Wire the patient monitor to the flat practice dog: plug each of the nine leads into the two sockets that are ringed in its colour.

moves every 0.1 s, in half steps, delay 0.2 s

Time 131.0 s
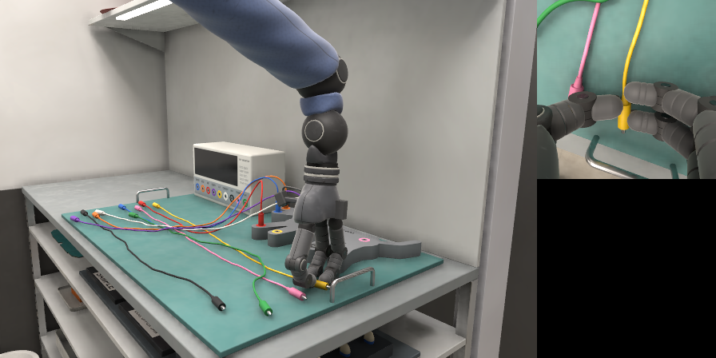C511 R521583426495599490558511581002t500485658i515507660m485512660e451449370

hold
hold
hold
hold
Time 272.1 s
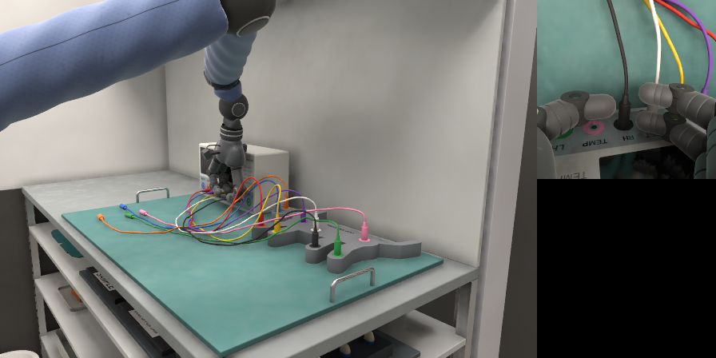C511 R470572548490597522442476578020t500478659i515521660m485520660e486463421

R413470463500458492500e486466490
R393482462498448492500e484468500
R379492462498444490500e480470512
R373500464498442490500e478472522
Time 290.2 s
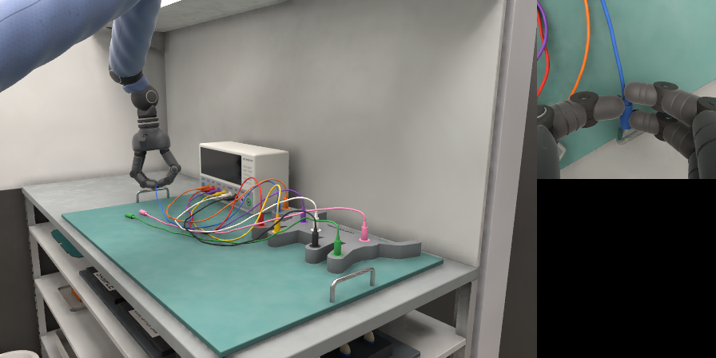C511 R421570572512599498403512519001t500486658i515507661m485513660e437443476

R547512545498568484500e457554569
R537514533498560486500e463554561
R528512524498550490500
R516506514498534492500
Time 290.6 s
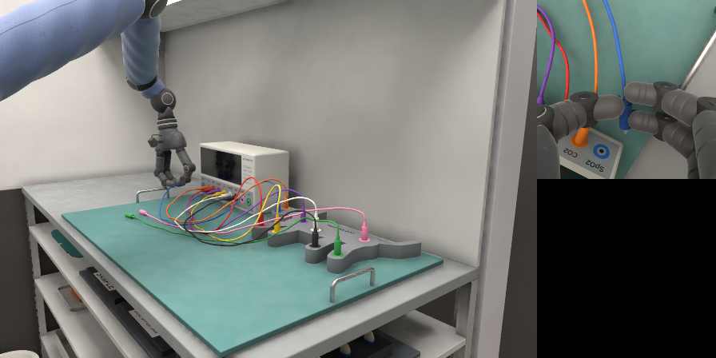C511 R432573582516598488425520563001t500486658i515507661m485513660e429453489

R508504506500520494500
R500500502500508496500t500517489i500484491m500486492
Rt500514492i500487493m500488494
R498498500
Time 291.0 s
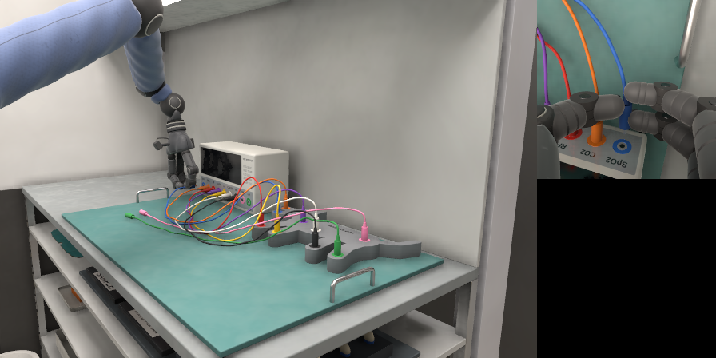C511 R436575585517597483443524578001t500486658i515507661m485513660e426458493

Ri500487492
R500500502t500513492i500488493m500490494
R504502504502502498500t500510494i500490494m500491495
R510502508t500508496i500492496m500493497
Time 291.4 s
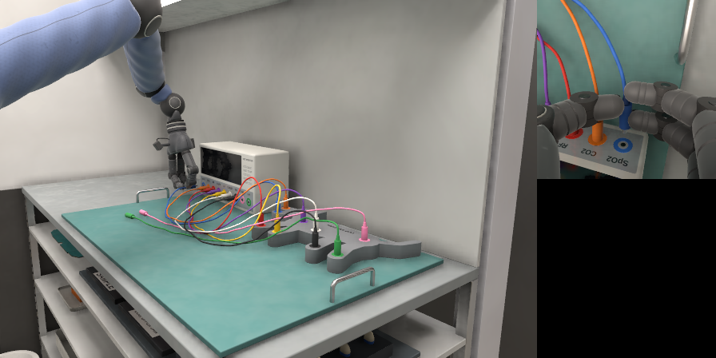C511 R436575585518597483443524578001t500486659i515507661m485513661e426458494

R514500510t500506497i500494497m500495498
R514500512500502500500t500504498i500495497m500497498
R512498510
R510496510
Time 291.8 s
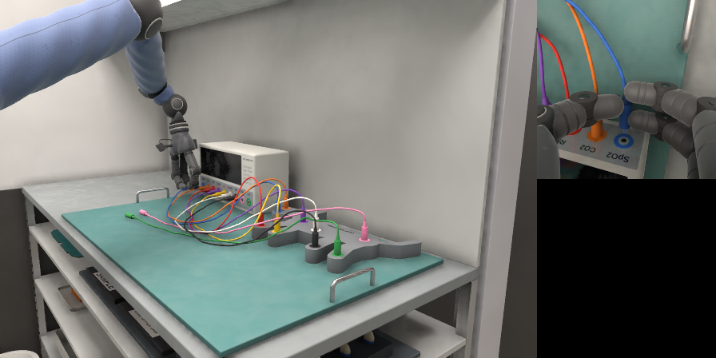C511 R439575587518597483444524579002t500486659i515507662m485513661e426460495

R510494508m500496498
R512494510
R512496510
R510496510
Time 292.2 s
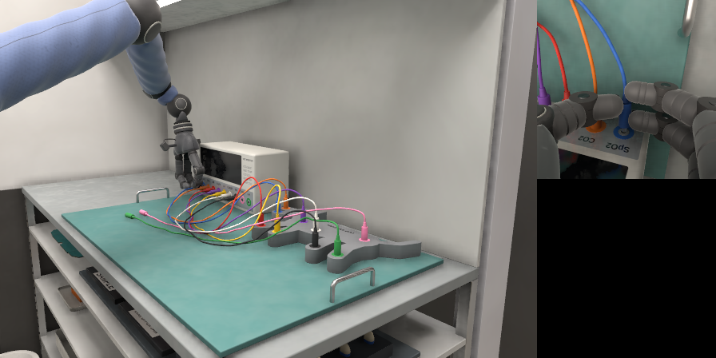C511 R441575589518597483444524579002t500485659i515507662m485513660e425461496

R508496508t500506497m500496498
Ri500493496
R500498498t500507496i500492496m500495498
R496498496
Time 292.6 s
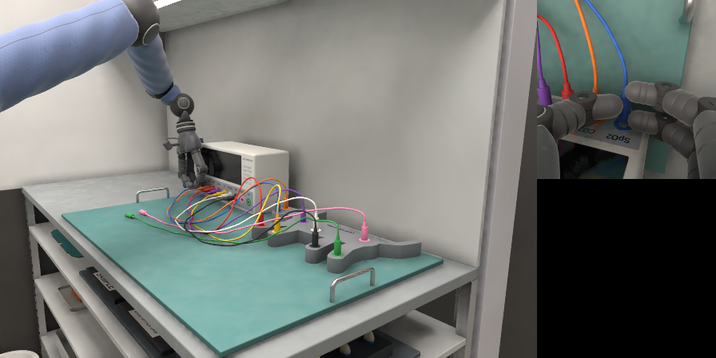C511 R443575591518597483444524579003t500485660i515508662m485513660e424462497

hold
R496498496t500509495i500491495m500494497
hold
hold
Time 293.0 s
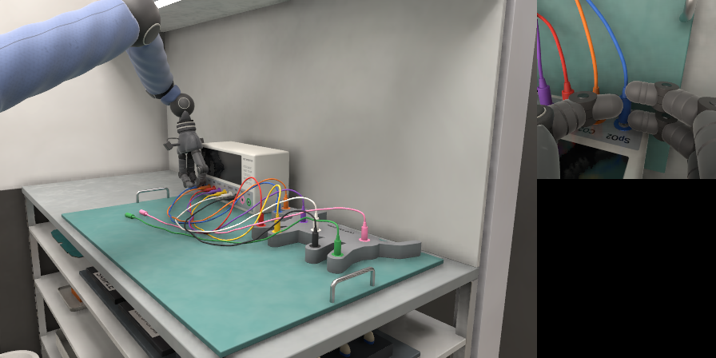C511 R443575590518597483444524579003t500485660i515508662m485513660e424462497

Rt500510494i500490494m500493496
R496498498
R494498496
R490498492t500511493i500489493m500492496
R484500488
R480500484
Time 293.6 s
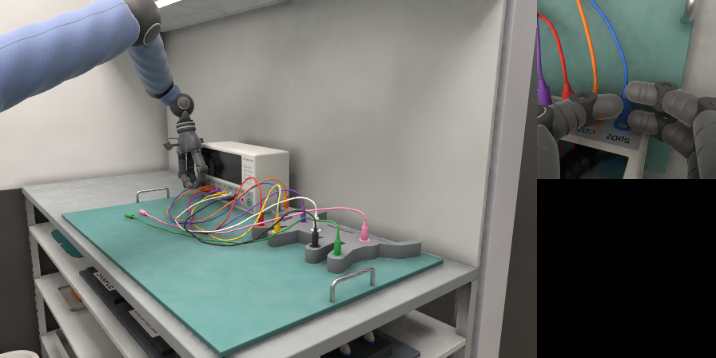C511 R443575590518597483444524579003t500485660i515508662m485513660e425461497

R480500484t500513492i500488492m500491495e500496498
R482498488
R486498490
R490498494t500514492i500486492m500490495
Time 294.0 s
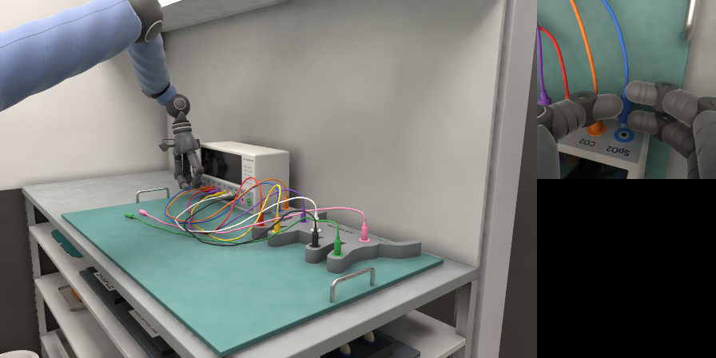C511 R439575587518597483444524579003t500485660i515508662m485512660e426459495

hold
Rt500515490i500486491m500489494
hold
Rt500516490i500485491m500488494
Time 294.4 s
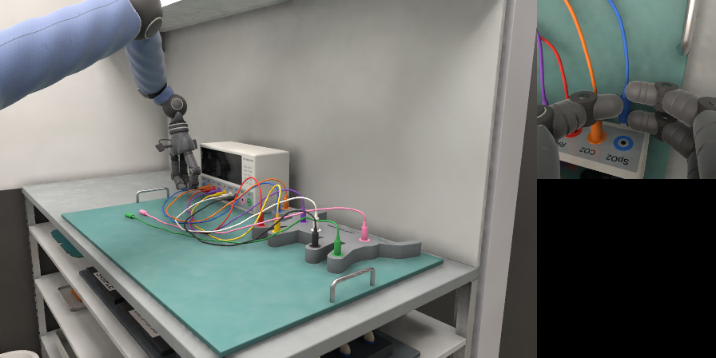C511 R438575586518597483444524579003t500485660i515508662m485512660e426459494

hold
Rt500517489i500484490m500487493
hold
Rt500518488i500483489
hold
Rt500519487i500482489m500486492
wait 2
Rt500520486i500481487m500485491
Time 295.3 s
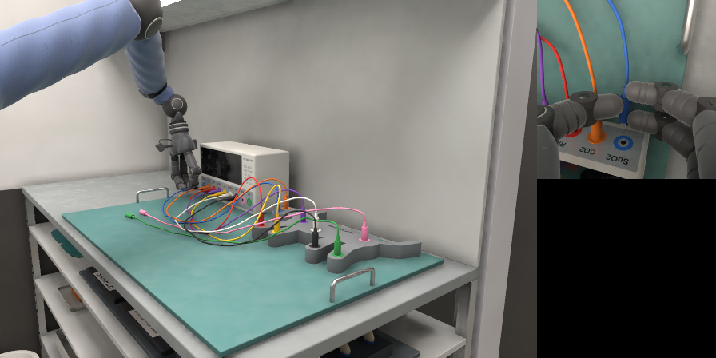C511 R438575586518597483444524579002t500485660i515508663m485512660e426459494

hold
Rt500521485m500484491
hold
hold
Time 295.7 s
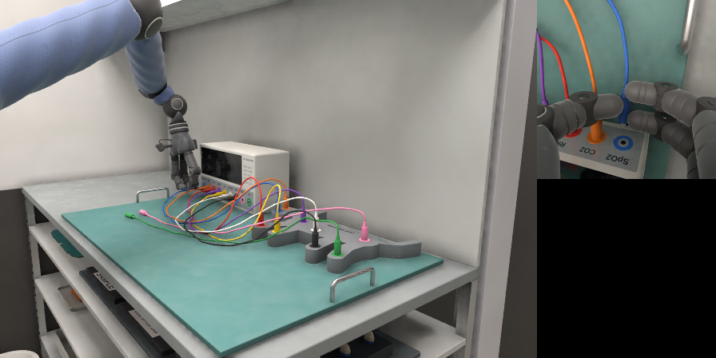C511 R438575586518597483444524579002t500485660i515508663m485512660e426459494

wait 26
R492494496
R486488488500498500500
R470482472500490502500
R455480455502480504500
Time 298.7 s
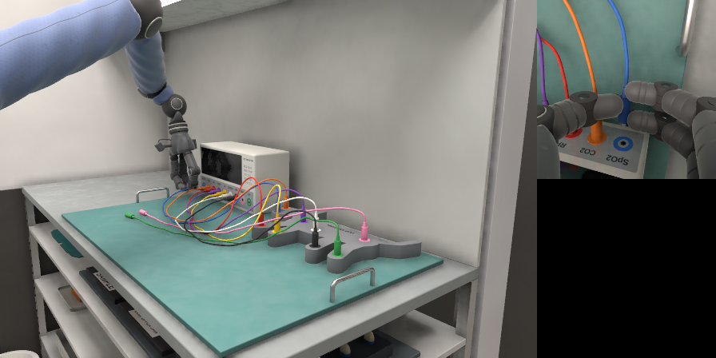C511 R437575585518597483444524579002t500485660i515508663m485512660e427457493

R439482431502464506500e539452443
R425486409502448508500e547444427
R414490395502438510500e551448419
R410494389502432514500e553456417
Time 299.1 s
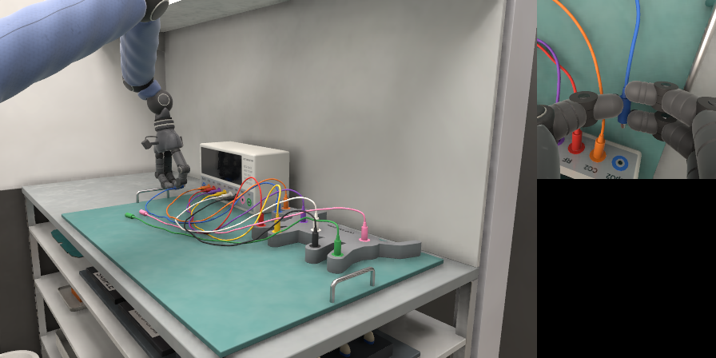C511 R425572572518598489425521563002t500485660i515508663m485512660e434447481

R410496389502430514500e551462421
R412496391500428514500e547470427
R416498395500428514500e543478433
R420504401500430514500e541488439
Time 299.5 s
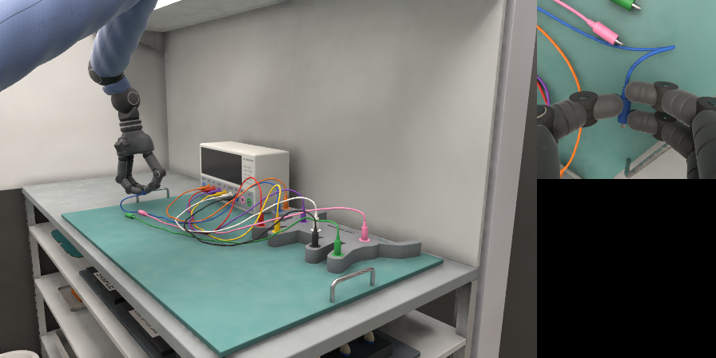C511 R406571549513599500403513518002t500485660i515508663m485512660e444437464

R435516421500430514500e541502453
R453530441500430514500e541516465
R473540468500436514500e542528481
R490544486500444512500e538536493
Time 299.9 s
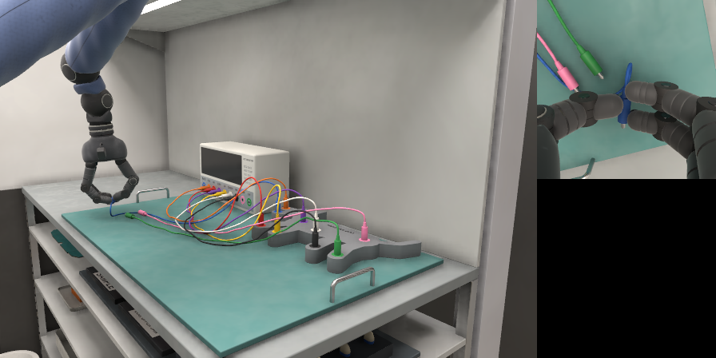C511 R393575532504600506406505467002t500485660i515508663m485512660e451435454

R496534496500460508500e530530498
R498522500502474506500e520522498
Re512512498
hold
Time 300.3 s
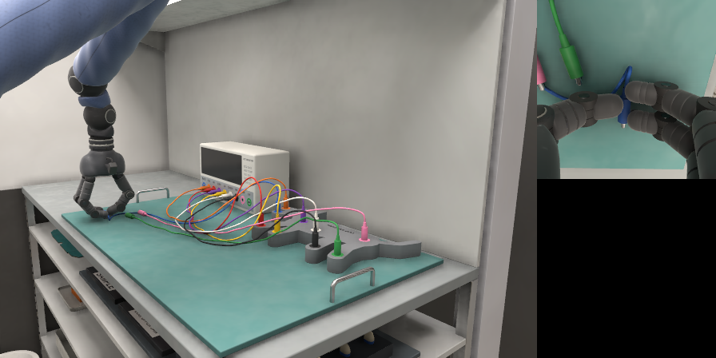C511 R392582531496600506420500440002t500485660i515508662m485512660e456440453

R498504500500500500500
hold
hold
hold
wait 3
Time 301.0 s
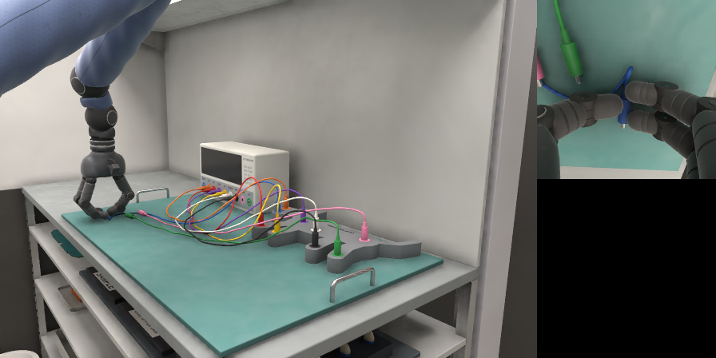C511 R392582531495600507421500438002t500485660i515508662m485512660e457440452

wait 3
R498506500
Rt500513490i500490492m500491494
Rt500500497i500504496m500502498
Rt500493500i500512498m500508500
R496504502t500492500i500513499m500509500
R492498504t500492501i500511501m500508501
R488490512t500492501i500504500m500503500
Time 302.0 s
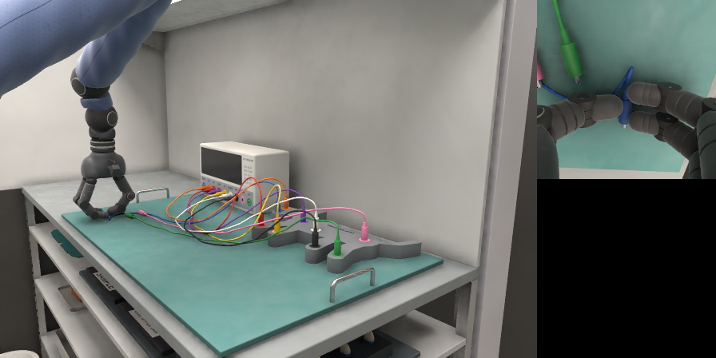C511 R392583531495600507421500438009t500483658i515514659m485516659e457441453

R484484516t500494501i500501500
R486474516t500499500
R490468510t500502500
R498468498t500503500
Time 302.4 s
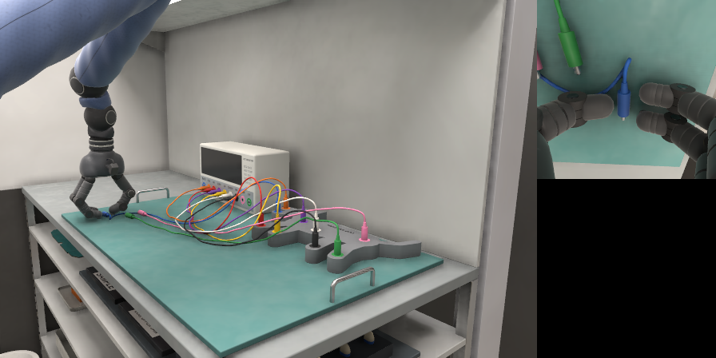C511 R389581533495600507421500438024t500475659i515521660m485521660e455440454

R506472488
R512482484
R512494484
R506506488
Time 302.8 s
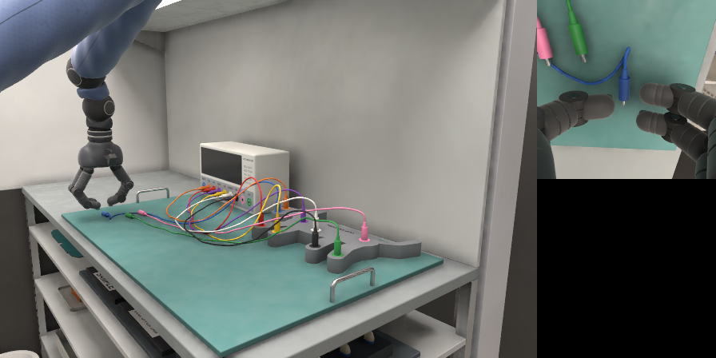C511 R390575532495600507421500439021t500478659i515521660m485521660e456437450

R500512496e502504502
Re498504506
R496500500
hold
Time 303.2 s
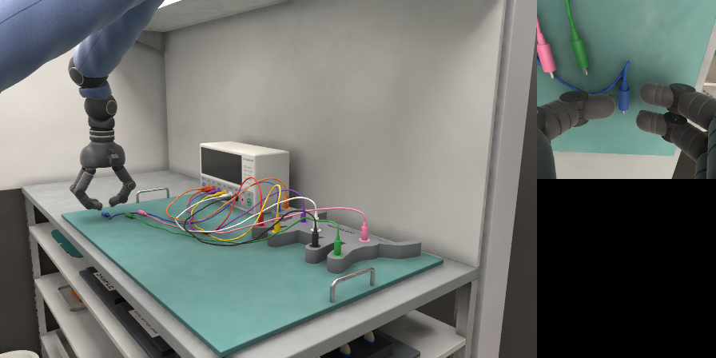C511 R392576531495600507421500439021t500478659i515521660m485521660e456437450

hold
R502510500500498500500
R506522500498494500500
R506528498
